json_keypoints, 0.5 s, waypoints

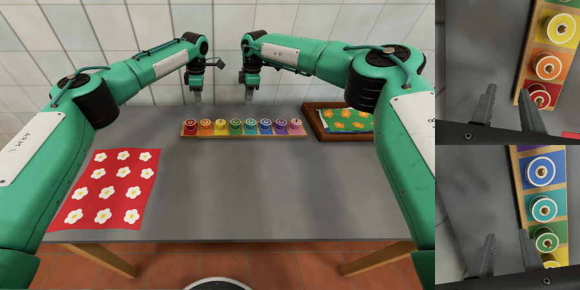R 787 -124 110, 0 -1 -100, -100 0 0, 30. L 784 80 105, 0 2 -100, -100 -1 0, 30. Base. Head 0 46. Camera 138 0 516, 69 0 -72, 0 -100 0
{"right": {"points": [786.6, -121.9, 229.6, 812.1, -123.6, 109.7, 762.0, -123.7, 109.6]}, "left": {"points": [784.8, 78.2, 224.7, 759.2, 79.9, 104.8, 809.3, 80.2, 104.6]}, "base": [0.0, 0.0, 0.000], "head": [0.003, 0.798]}

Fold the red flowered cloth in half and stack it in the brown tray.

{"right": {"points": [786.5, -121.6, 229.9, 812.0, -123.3, 110.0, 761.9, -123.4, 109.8]}, "left": {"points": [784.7, 78.6, 224.8, 759.1, 80.2, 105.0, 809.1, 80.5, 104.7]}, "base": [-6.8, 147.3, -0.003]}
